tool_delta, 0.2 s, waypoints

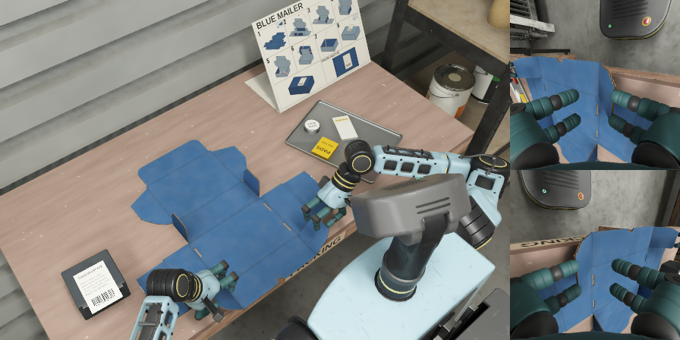R 159 1131 734, -43 84 -34, -66 -54 -52, 36, tips 19 -26 110, 19 27 111, -19 27 111, -19 -26 110. L -77 1130 547, 43 84 34, -66 55 -52, 36, tips 19 25 110, 19 -26 111, -19 -26 111, -19 25 110. Base. Camera 1193, 0 78 63, 100 0 0

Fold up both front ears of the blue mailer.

R502523503500500500501t500499501i500499500m500500500 L502479501500500500501t500502501i500500500m500500500r500502501 B501499500
